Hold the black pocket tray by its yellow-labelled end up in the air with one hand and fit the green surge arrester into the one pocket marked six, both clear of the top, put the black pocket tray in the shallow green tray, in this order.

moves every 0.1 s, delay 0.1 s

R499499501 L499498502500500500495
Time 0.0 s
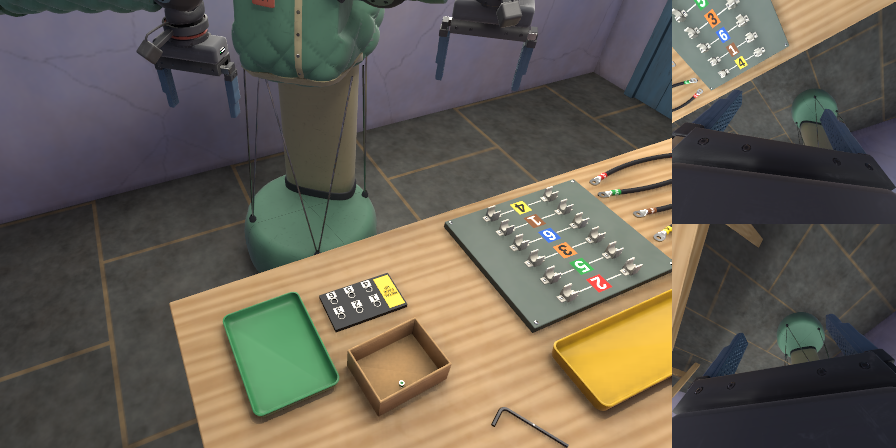C545 R442618441500600500404500528110e328581494 L558599431500600500404500528110e652577509

L499499498500499500500
L498501493500498500484
L496505483501496500500
L495508473502493500489
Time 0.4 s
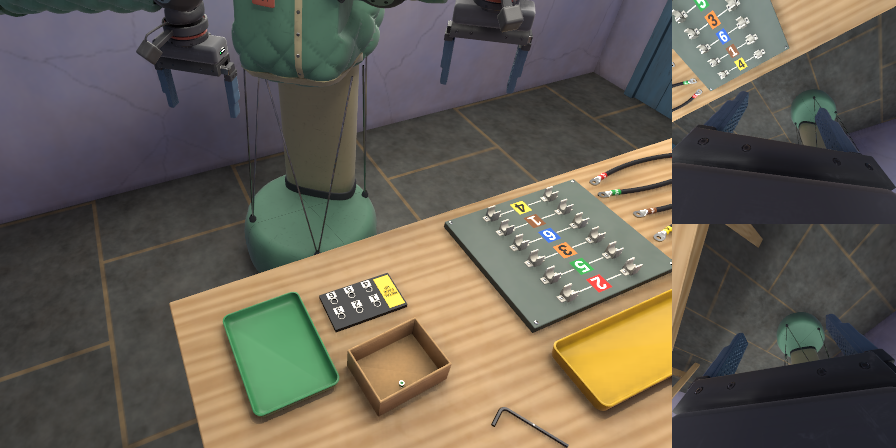C545 R442618441500600500404500528110e328581494 L557600429500600500403500526094e651577508

L494511463503491500500
L492513456503489501490e478472471
R501499500 L492514453503489501500
R505500498499502500500 L492513453503489500489
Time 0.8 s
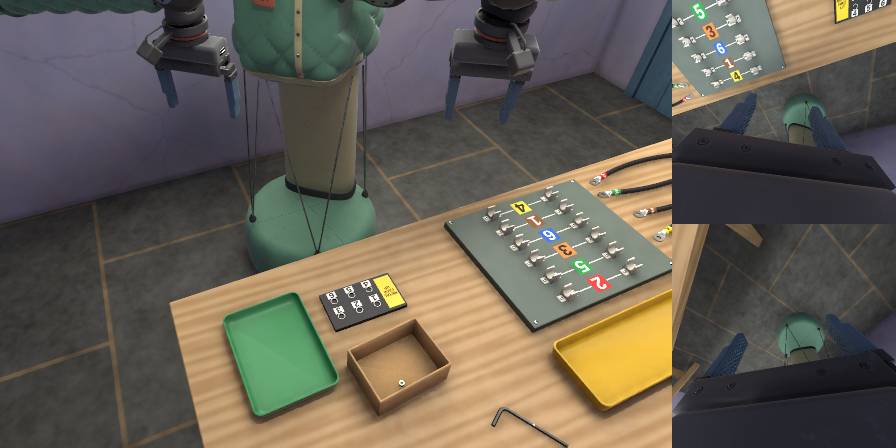C545 R442618441500600500404500528110e328581494 L554606411499600506401498512073e645568499

R513503492499504500500 L493514453503488500500e470479464
R521506485499506500496 L493515453503488500489e468481464
R529509478499509501500 L492515451503488501500e465485461
R535512473499511501494 L492515451503488501489e462489459
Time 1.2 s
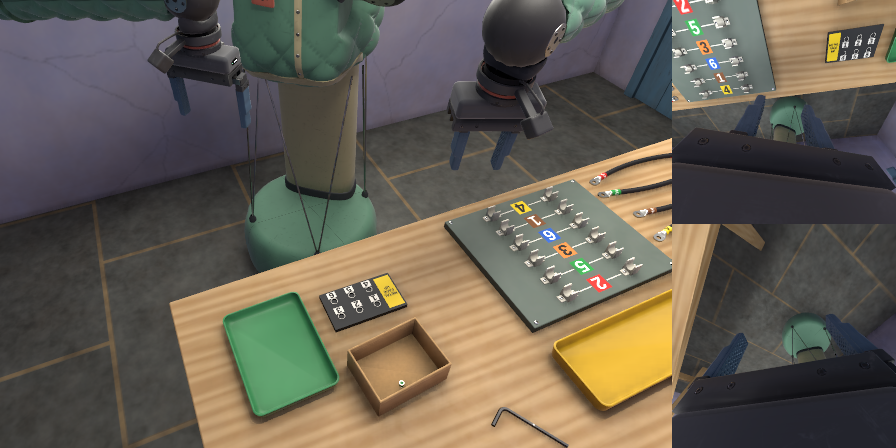C545 R449620436499600499406500535108e334581490 L551613390497599512400498494051e634559486

R538513471499511501500 L492514453503488500500e461492460
R539513471498511501500 L491514453502488500490e459496460
R539511470497512501500 L491513453502489500500e457500459
R539512470498512501496 L492513453503489500489e454505458
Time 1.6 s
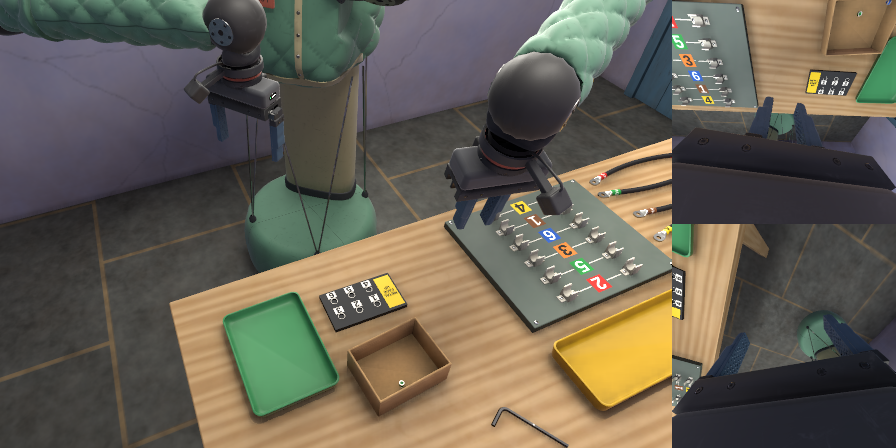C545 R465627422497600499414498550104e351582479 L547620369494599516403498476030e618555471

R539512470498511500500 L492513453503488500500e455518457
R539513470498511500500 L492514454503488501500e454525457
R539513470498512501500 L493513460502490501500
R540513470497512501497 L493509468501492500500
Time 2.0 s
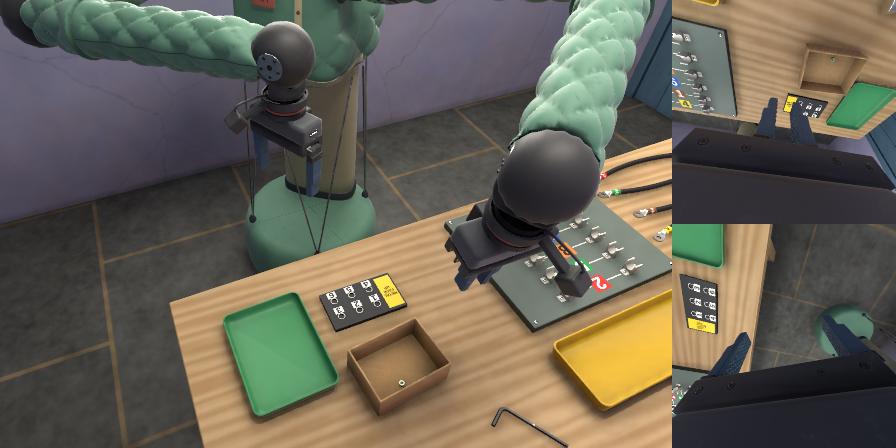C545 R480632410496600498422498563100e370583470 L545626351491597520407499462019e602559456

R539512470497512501500 L496504480500495500500
R538511471498511501500 L498500491500497500500
R540512471498511501500 L499498497
R540513470497512501496
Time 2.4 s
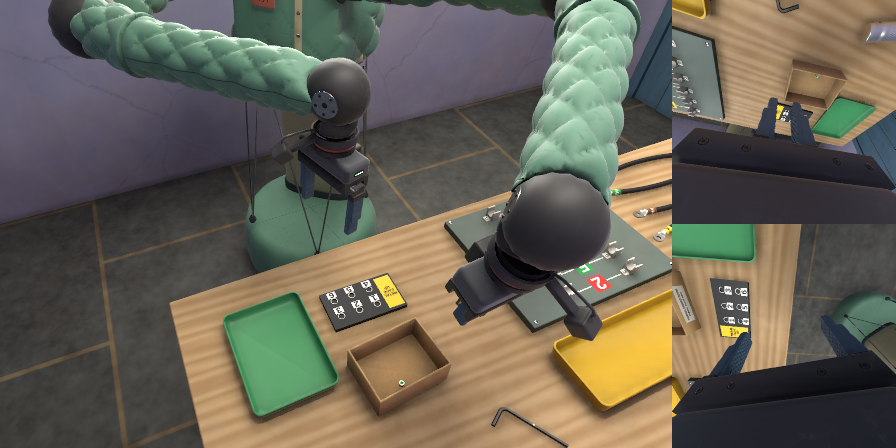C545 R497638396493600497434498575097e393585465 L543629340489597522411500454019e592563449

R539514469497512501500
R537514470498512500500 L499498502
R532516475498511500500
R524519481497510501500
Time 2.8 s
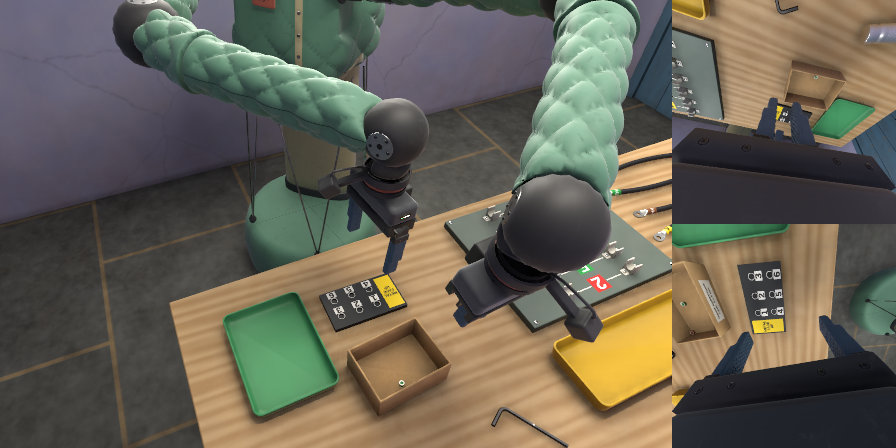C545 R516646381491600497451498587093e419589463 L543630340489597521411500454019e592563449

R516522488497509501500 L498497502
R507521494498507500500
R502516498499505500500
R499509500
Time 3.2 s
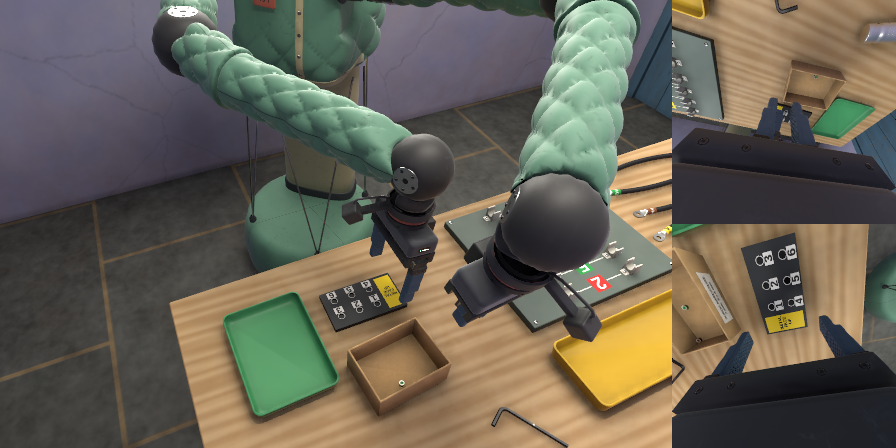C545 R522656375489599496462500592093e433594464 L542629340489597521411500454019e592563449

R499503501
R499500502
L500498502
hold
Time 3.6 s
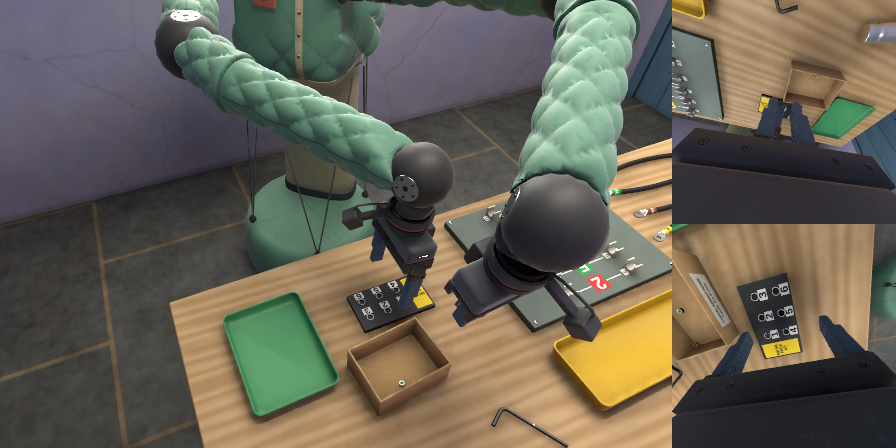C545 R523658375489599496463500593093e434595464 L542629340489597521411500454019e592563449

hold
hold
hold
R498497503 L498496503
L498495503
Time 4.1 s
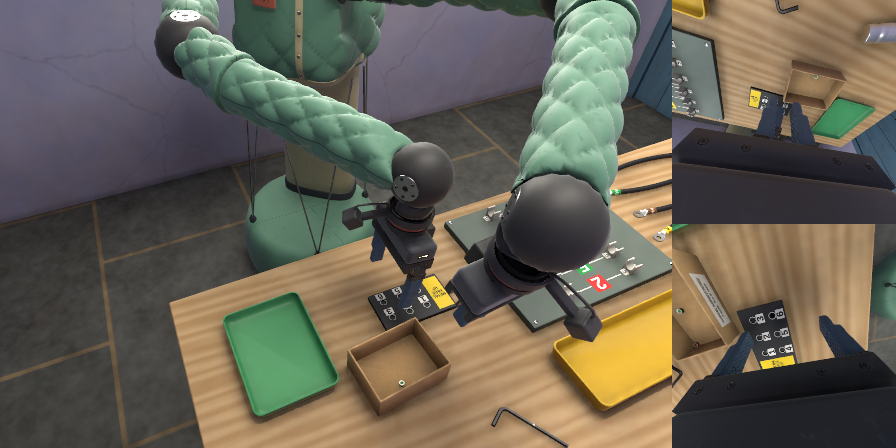C545 R523658375489599496463500593093e434595464 L543629340489597521411500454019e592563449

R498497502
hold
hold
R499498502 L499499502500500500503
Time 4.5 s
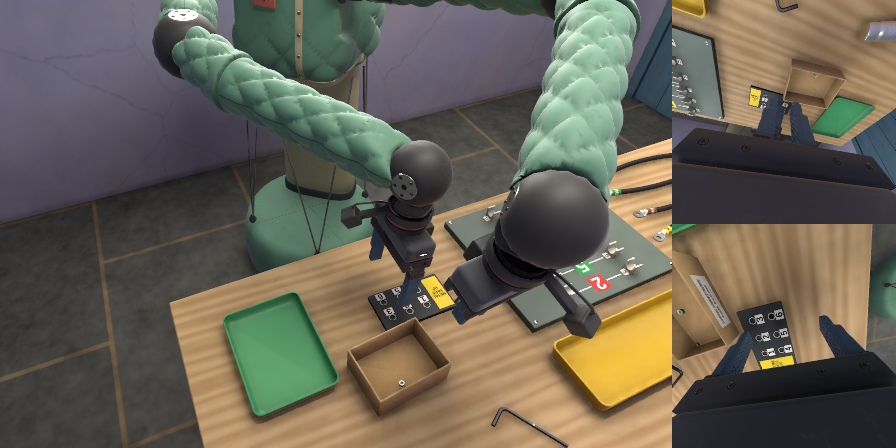C545 R522657375489599496463500593093e434595464 L542629340489597521411500454019e592563449

R498498505499498500500 L499499503500502500500
R497497509498496501500 L499499505499504500505
R496496516497493502500 L499501509498508500500
R495495522496490503500 L500502512497511501507
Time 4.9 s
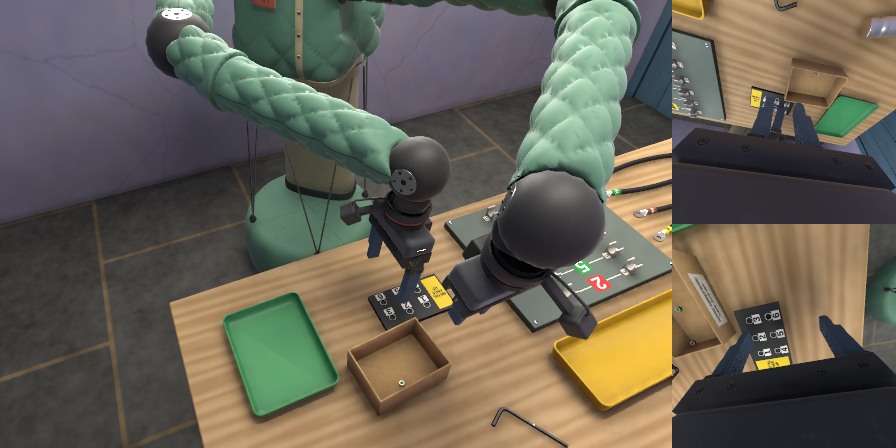C545 R521657378488599493459501591093e431594464 L542629341490597521409499458027e593563449

R493495527495487504500 L500504514496515501500e503505500
R493494530494484505500 L500505515496517501506
R493494531494484505500 L500506515496517501500
R493495531494484504500 L500506515496517502507
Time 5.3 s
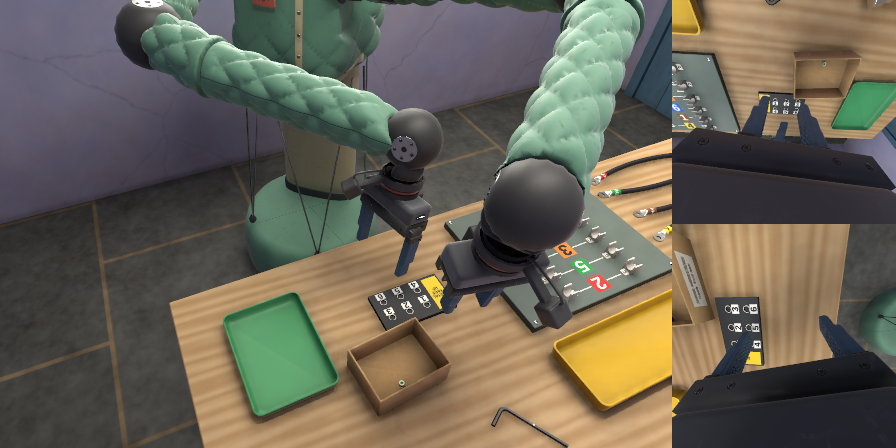C545 R519655389484597482441505580093e419590463 L543632346492598518402496479040e598563453

R494495531494484504500 L500506515496518502500
R493495531494484505500 L500506516496518502507e507508502
R493494531494484505500 L500506516496517501500e507507503
R494493531494484505500 L499505516496517501506e506507502
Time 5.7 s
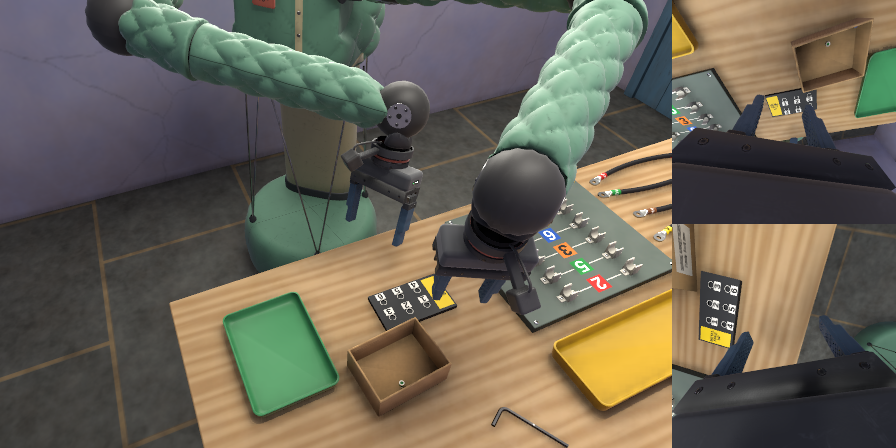C545 R517654402483593468423507563093e409583463 L543636352494599513400493506054e606565457

R494494531495484505500 L499506515496517501500e506508502
R494495532495484505500 L500507515496517501507e507509503
R494495530494485505500 L500506515496517502500e507508503
R494494530494485504500 L500505515496517502506e507508503
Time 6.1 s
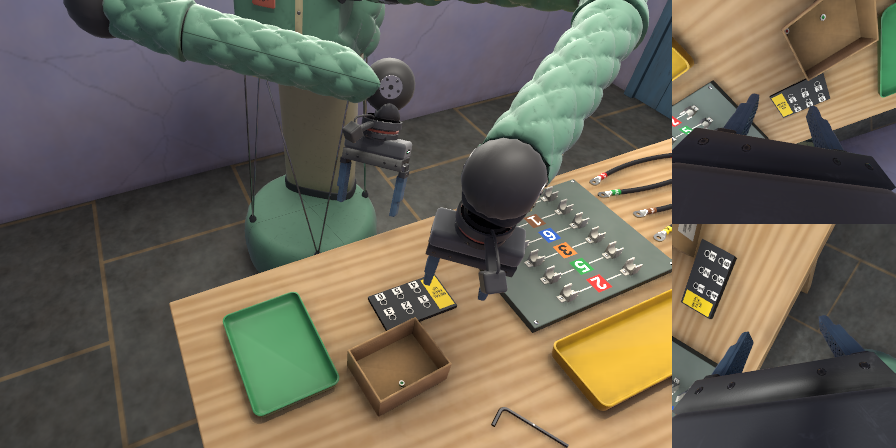C545 R514652415486589457409506542093e402576465 L543639358495600509405492532067e612566461

R494494532494484504500 L499505516496518501500
R494494531494485505500 L499505516496517501507
R496494526495487504500 L499506516496517502500
R497496520497490503500 L500506515496517502506
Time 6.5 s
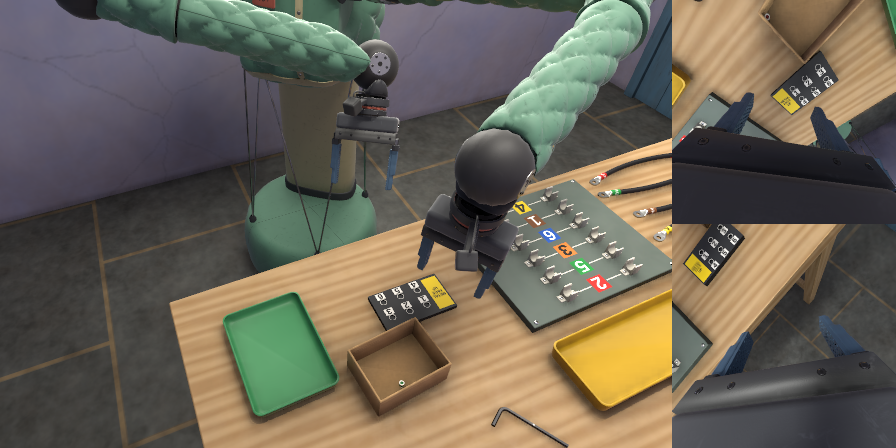C545 R513650428491583446402502520093e397569467 L543642365494600504417493556080e618568465

R497498513498493502500 L499506515496517501500
R498498507499497501500 L499506515496517501507
L499507515496518501500e506507504
L499509514497517501500e505508503
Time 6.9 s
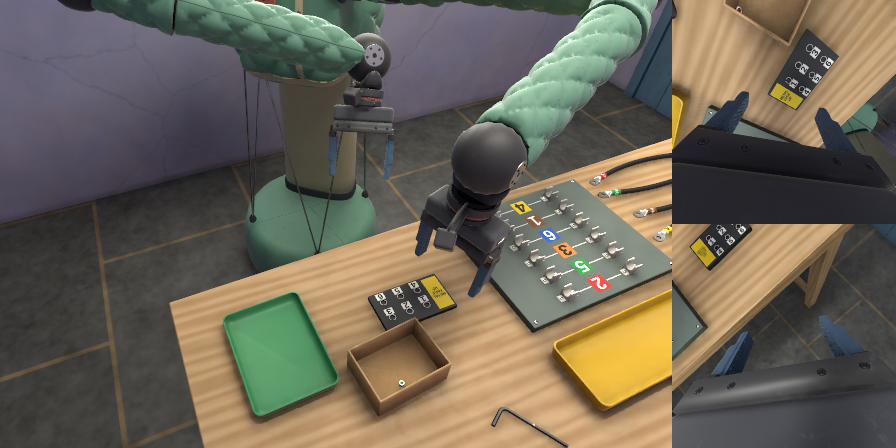C545 R512650432494582443401500511093e395566467 L543646371493600499435496576093e624572470

R499499502500500500500 L499512512497516502500e504509502
L499517508496515502500
L499519505497513501500
L499518503498510501500
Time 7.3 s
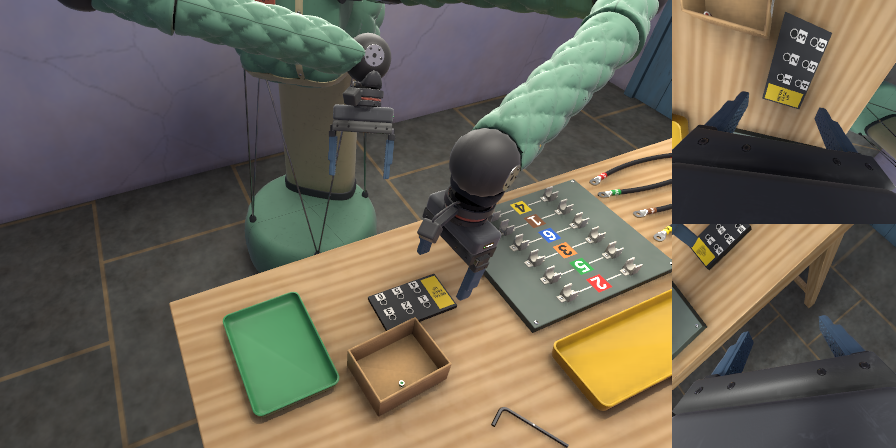C545 R512650433494582443401500511093e395566468 L543652374490599497452498588093e628575473

L499512502
L500507502499502500500
hold
hold
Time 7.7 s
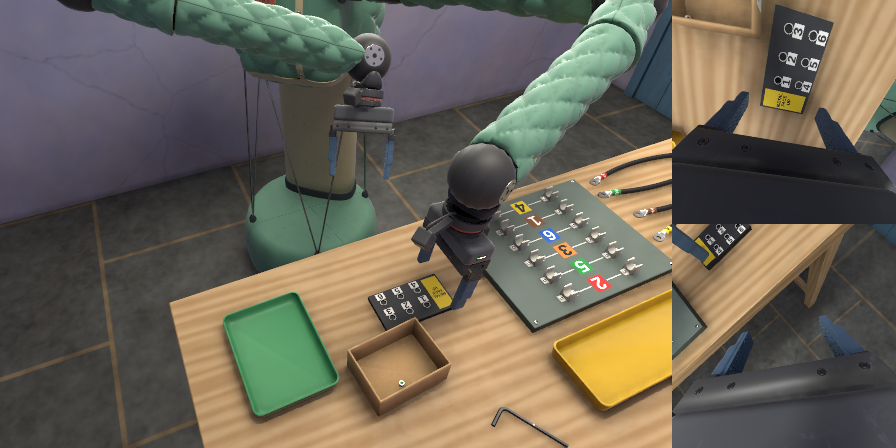C545 R512650432494582443401500511093e395566468 L543658375489599496461500592093e629578473

R500498501
L499498501
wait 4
R500499501
hold
hold
hold
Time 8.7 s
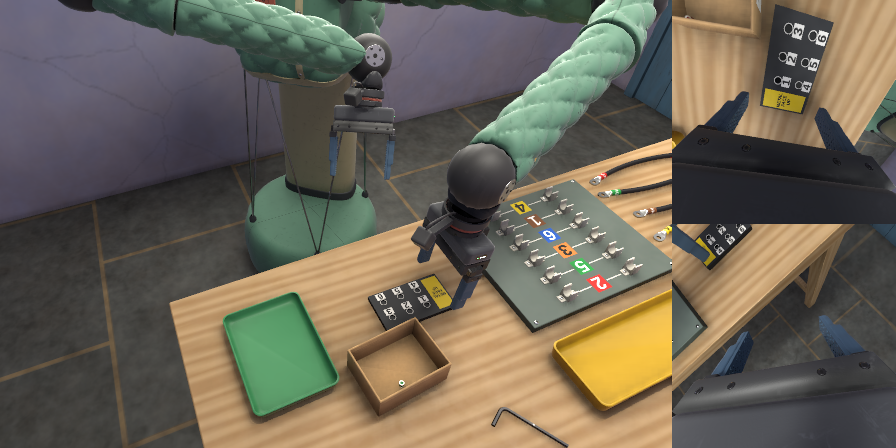C545 R512650432494582443401500511093e395566467 L543658375489599495461500592093e629578473

L499501502
L499505502
L499510502
L499514502500501501500e495503494
L499513502e494505492
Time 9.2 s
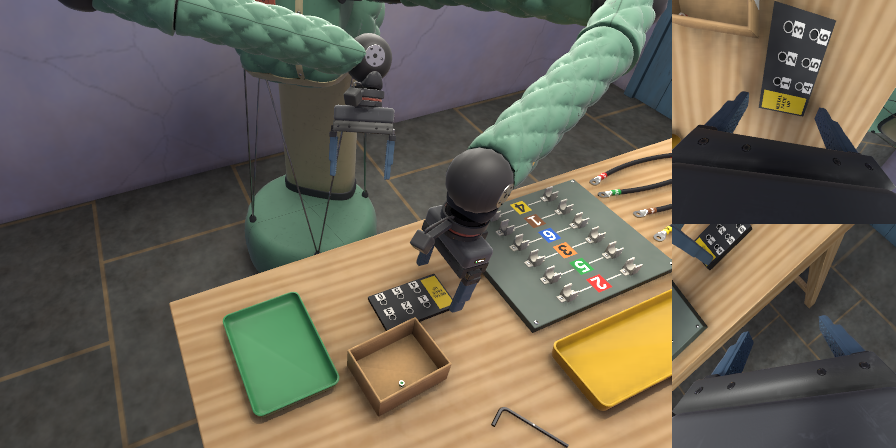C545 R512650432494582443401500511093e395566467 L543661375489599495461500592093e628579473

L499509501e495506493
L500506502e495503494
L499502502e495503494
L499499501e495503494
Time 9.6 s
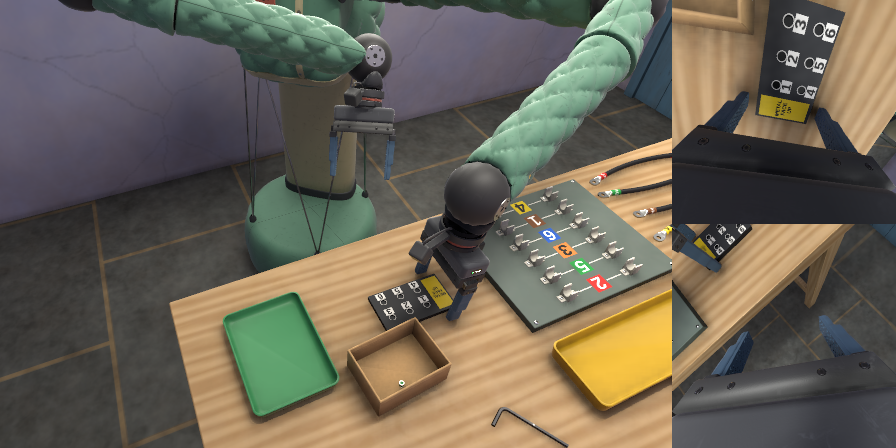C545 R512650432494582443401500511093e395566467 L543666375488599496462499592093e628580472

hold
hold
hold
L499498502499500499460
L499498502499500499460
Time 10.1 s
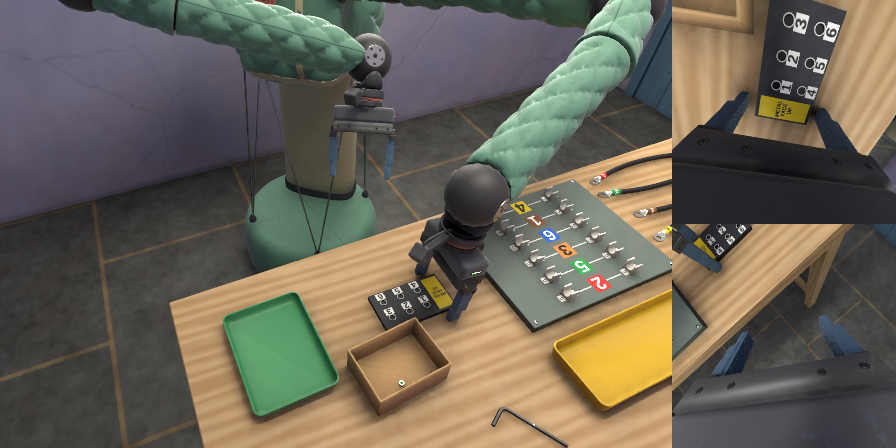C545 R512650432494582443401500511093e395566467 L543667375488599496462500592093e628580472

L500498501500500500460
L500498501
L499498501500500500460
L499498502500500500490
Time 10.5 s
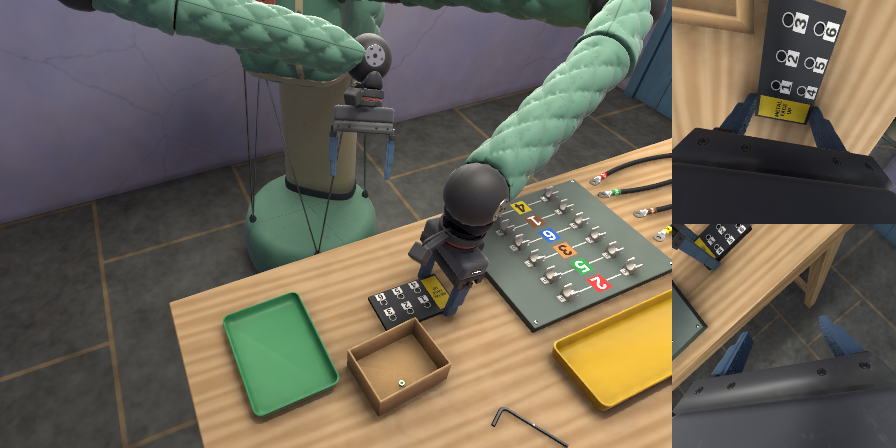C545 R512650432494582443401500511093e395566467 L543667375489599495462500592073e628580472

L499498502500500500490
L500498501500500500490
L499497501
L499495502
L497492504500498500500
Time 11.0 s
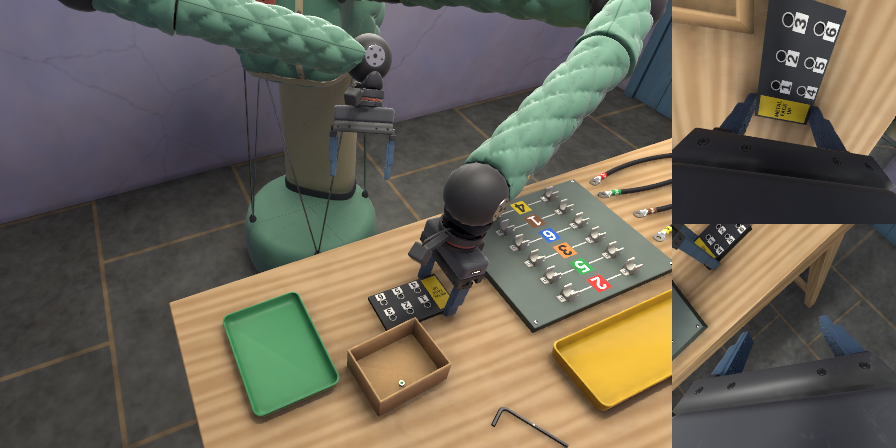C545 R512650432494582443401500511093e395566467 L543667375489599495462500592073e628580472

L494490506500495500500
L490491507500490500500
L486493508500486500500
L484496508500484500500e492496492
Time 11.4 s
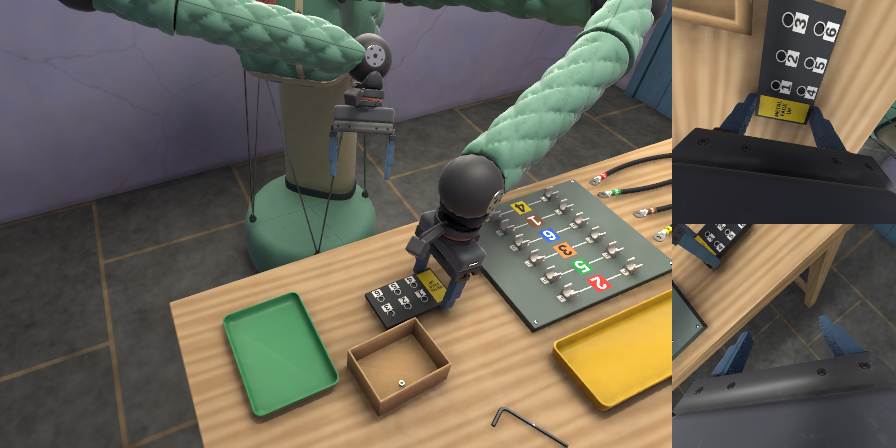C545 R512650432494582443401500511093e395566467 L541664377489599495455500589073e628579473

L483498508500483501500e491497491
L483498509500482501500e491498491
L484498509500482500500e491498491
L483497509499482500500e489495490
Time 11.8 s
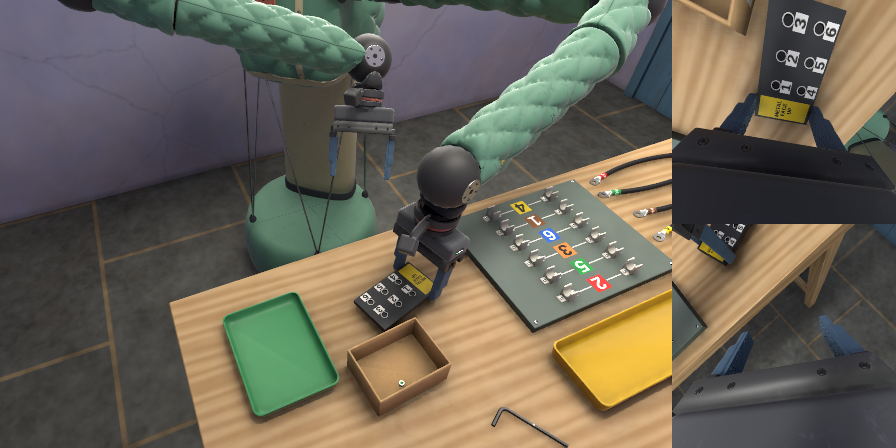C545 R512650432494582443401500511093e395566467 L535664380490599492436500577073e627578471

L483497509499482500500e489496490
L483497508500482500500
L484498509500483500500
L484498509500483500500
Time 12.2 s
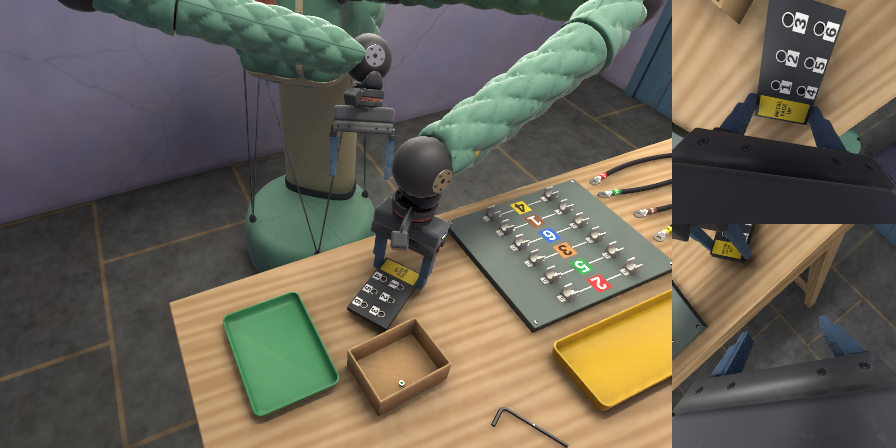C545 R512650432494582443401500511093e395566467 L528663383493599489418500557073e624575469

L484498509500482501500
L483498509500482501500
L484498508500483500500e486495488
L485499507500485500500
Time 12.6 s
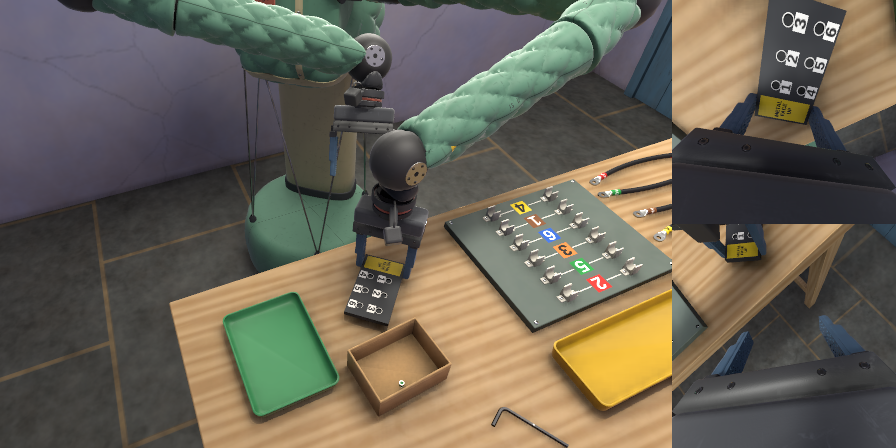C545 R512650432494582443401500511093e395566467 L520663387496599488405499530073e620574466

L488501506500488500500
L492504505500492500500
L497505503
L499505502499499500500
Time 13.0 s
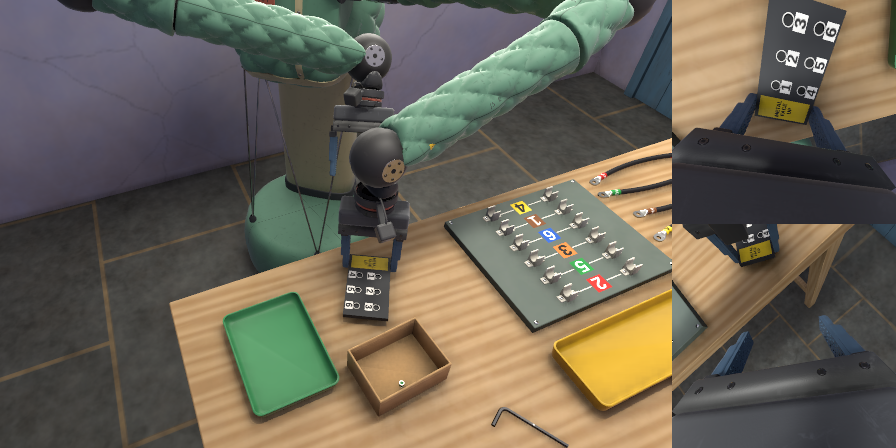C545 R512650432494582443401500511093e395566467 L515665389498599488401500512073e617572463

Le498508496
L500499501
L500499501
hold
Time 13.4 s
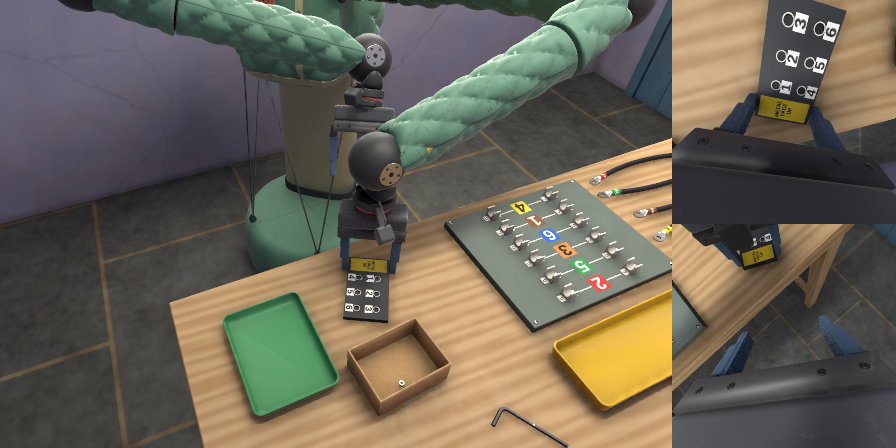C545 R512650432494582443401500511093e396566467 L515667389498599487401500511073e617574463

hold
L499499501500500500514
hold
hold
hold
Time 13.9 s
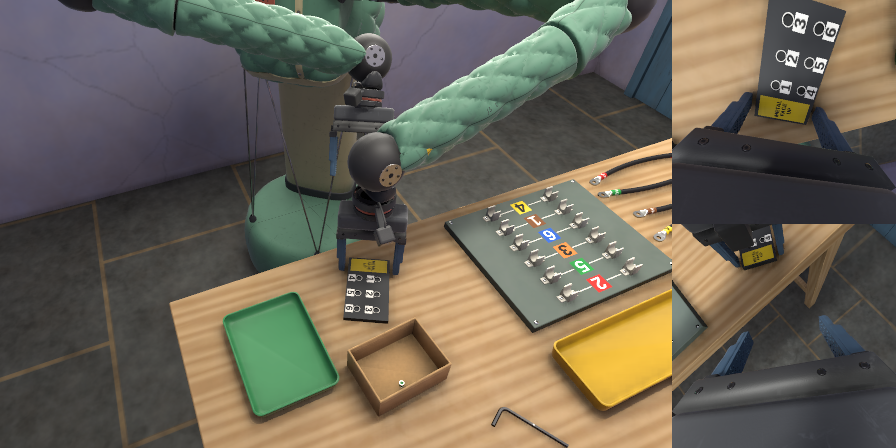C545 R512650432494582443401500511093e395566467 L515667389499599487401500511087e617574463

L499496501
L500493501
R500498499 L500487498500498500500
R500498493 L501481492501496500500
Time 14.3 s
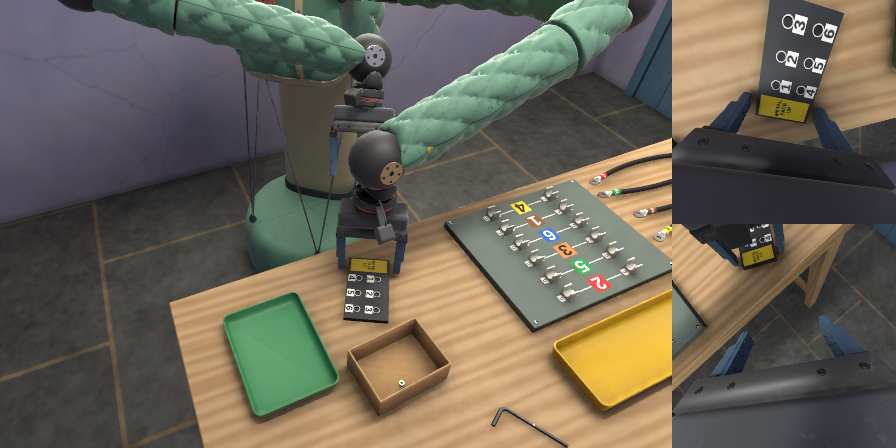C545 R512650432494582443401500511093e396566467 L515665389498599487401500510087e617574463

R500498483 L503476482502493500500
R501498472500499500500 L505473472502490500500
R503498461 L506472464502488501483
R504498453 L506474458503486501500e476492483
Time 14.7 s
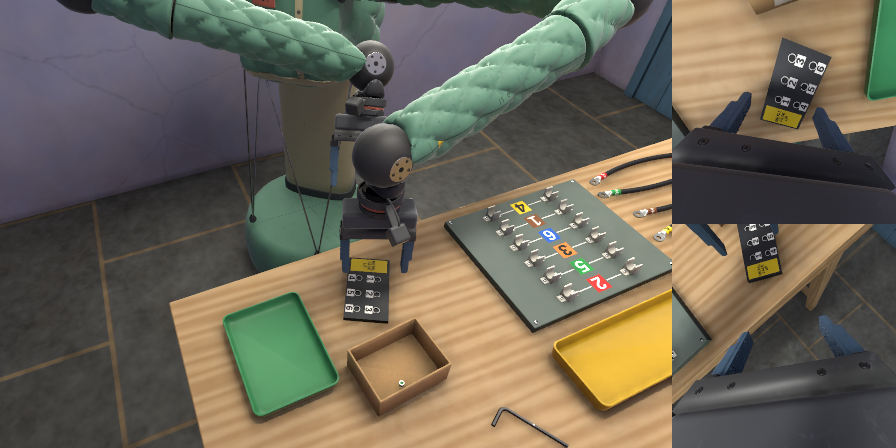C545 R513650422494582443401500510093e396567467 L517655379499599490400499498087e615571462

R504498449 L508479455503486500466
R504498448 L508483452503486500500
R504500452 L509491452503486500483
R503504459499499500500 L509495451502486500500e463506474
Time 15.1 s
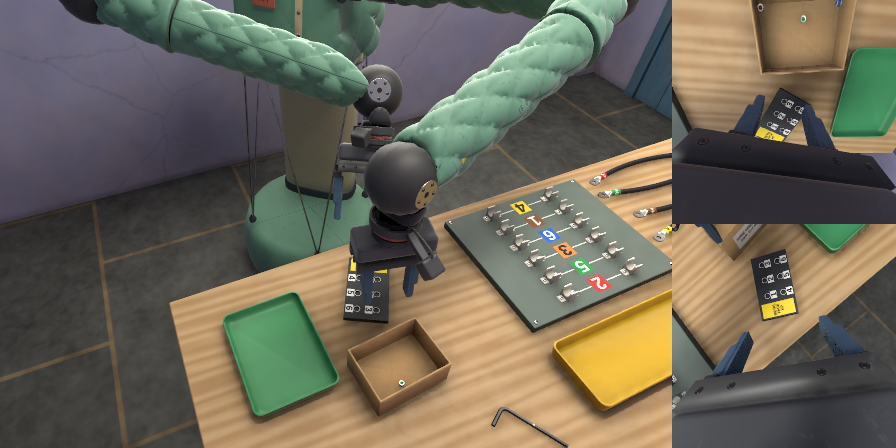C545 R514650400494582443401500511093e400571466 L520648358500600495403499477043e605568455

R502508469 L508499453502487500483e460507474
R501511481 L507502458502488500500
R500511492 L505506469501490500500
R500507498 L503507479500493500500
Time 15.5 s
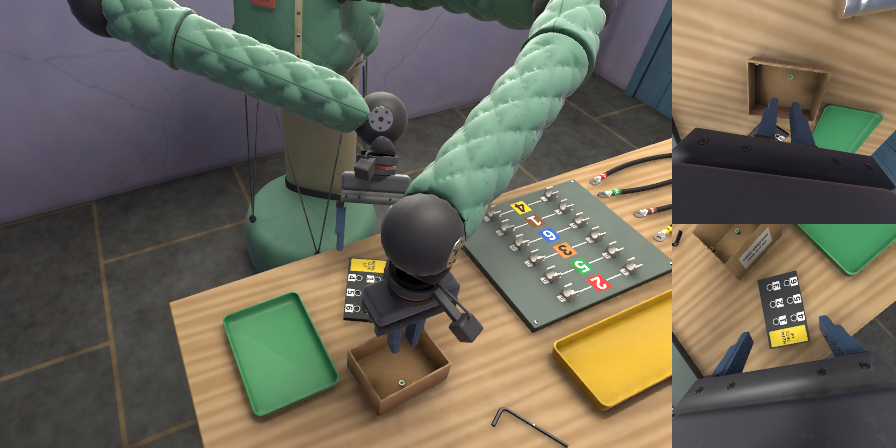C545 R515655388494582443400500510093e404576465 L523649339500600500409500459018e592570447

R500502501 L502508490500496500500
R500500502 L501505497500498500500
L500503501
hold
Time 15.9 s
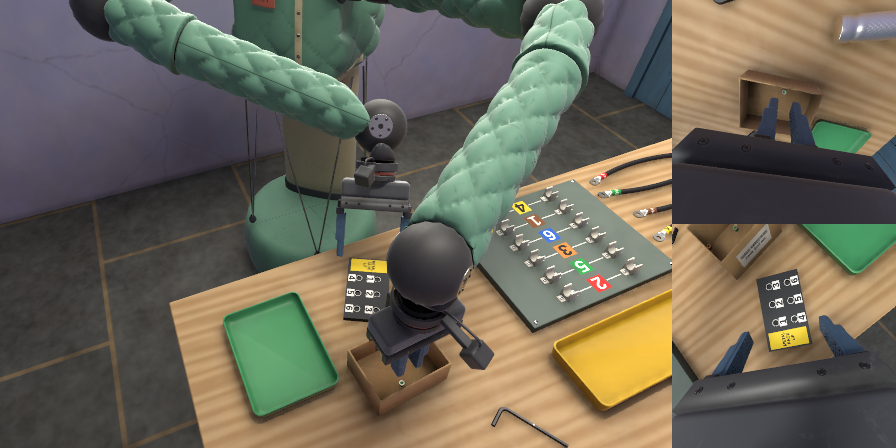C545 R515657387494582443400500510093e405577464 L524652334500600501411500454018e587573444

hold
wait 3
L501498502
hold
hold
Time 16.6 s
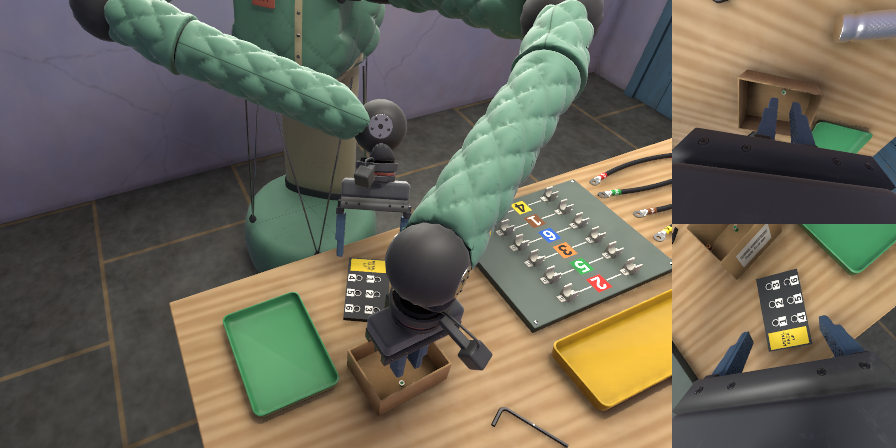C545 R515657387494582443400500510093e405577464 L524653334500600500411500454018e587574444

hold
R499501501 L499502501
R499505501500500499500 L499508501499499499500
R499511501 L499515501e488512492
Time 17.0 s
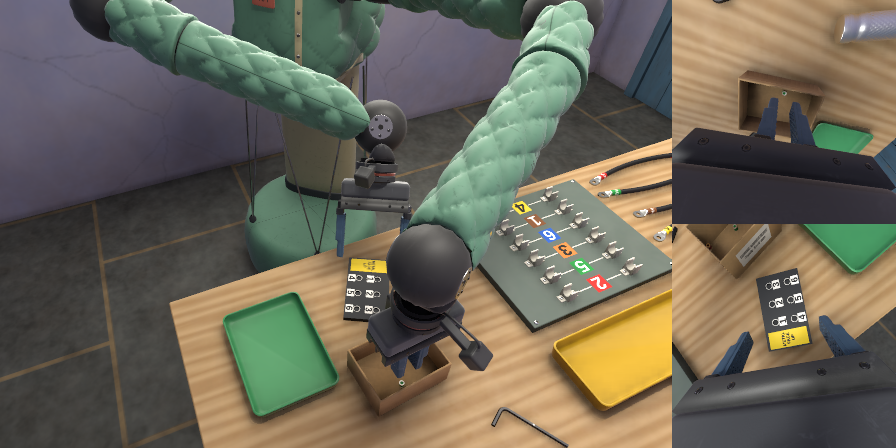C545 R515657387494582443400500510093e405577464 L524654334500600500411500454018e587574444

R499515500 L499520501e487514491
R499515501 L499521501
R499511501 L500518502
R499506502 L500510502
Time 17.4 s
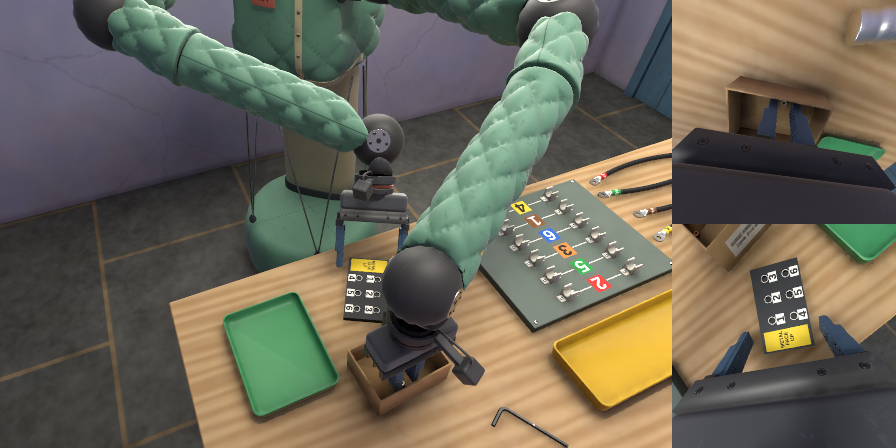C545 R515664387495582443400500510093e405581464 L524663334501600500411500454018e586577443

R499502502 L499503502
L499499502
hold
hold
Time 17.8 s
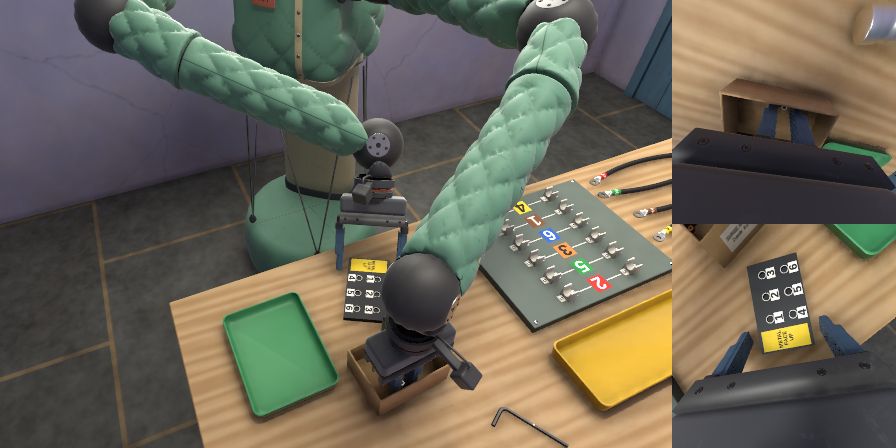C545 R515665387495582443400500510093e405582464 L524665334501600499411500454018e586578442

R500499501 L499499501
L499499501
L499499501
hold
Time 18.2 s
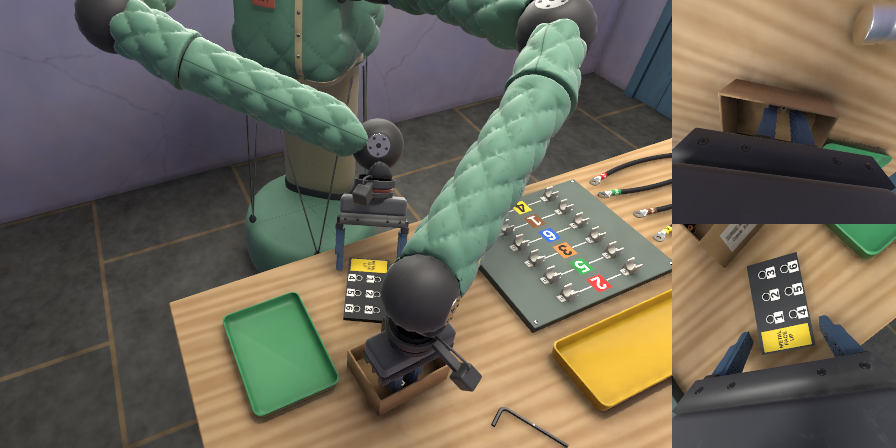C545 R515666387495582443400500510093e405582464 L524666334500600500411500454018e586579442

hold
hold
L500497502
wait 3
R499498501500500500460 L499497502500500500482
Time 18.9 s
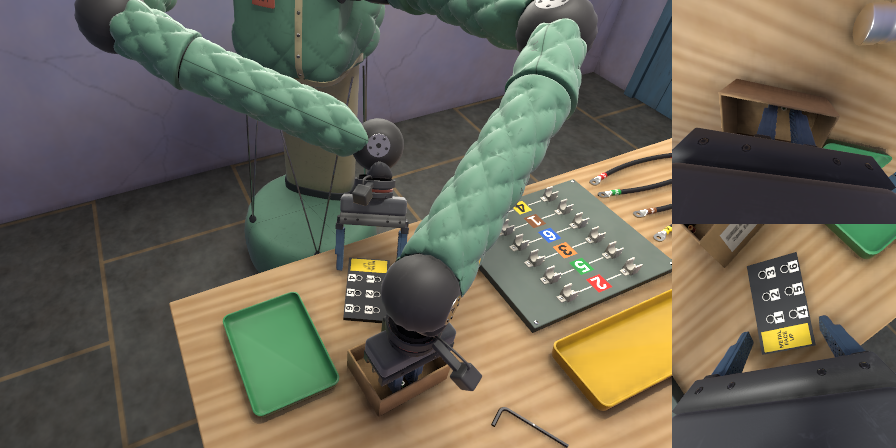C545 R515666387495582443400500510093e405582464 L524666334501600500411500454018e586579442

R499498501500500500460
R499498501500500500460 L500498501
R500498501500500500460
R500499501500500500490
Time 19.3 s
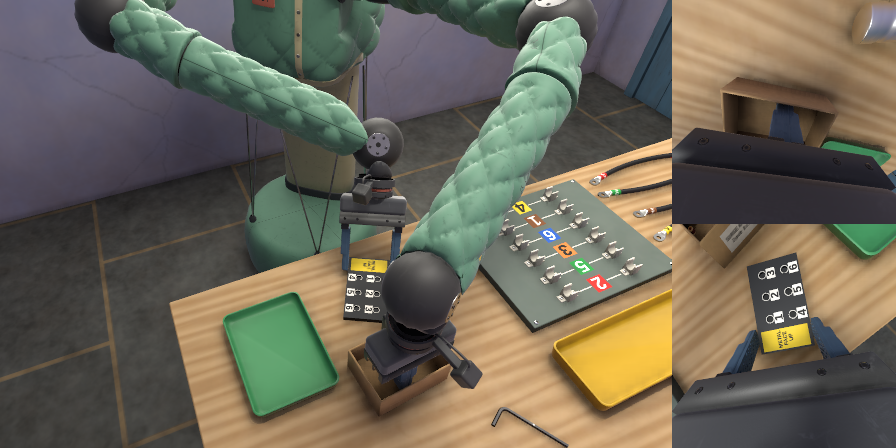C545 R515665387495582443400500510072e405582464 L524665334500600500411500454000e586578442

R500499501500500500490
R499499501500500500490
hold
R499498501 L500500501
R499496501 L500497501
R499493501 L500489501
